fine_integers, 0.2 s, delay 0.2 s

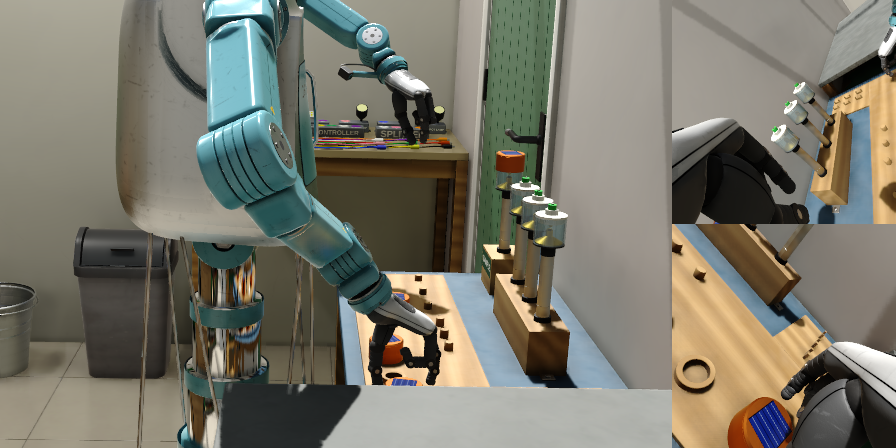R 280 -283 811, 0 0 -100, 99 17 0, 43, tips 15 7 125, 15 85 125, 6 43 74. L 343 293 1063, 17 -20 -97, -60 76 -26, 6, tips 15 -32 124, 16 -62 126, 6 -43 74. Base. Camera 134 -1652 1404, 3 97 -26, 100 -2 3
28045,-28294,81129,-20280,-23983,-49,4259,1485,668,12464,1525,8532,12531,605,4323,7421,34278,29288,106337,-9959,28580,-3739,557,1519,-3200,12434,1568,-6185,12569,580,-4328,7386,0,0,0

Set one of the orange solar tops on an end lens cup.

28115,-28273,79643,-20282,-23992,-53,3424,1485,1083,12464,1527,7685,12532,603,4325,7401,34292,29285,106361,-9958,28580,-3742,576,1524,-3181,12437,1557,-6179,12565,569,-4333,7403,-2,-1,0
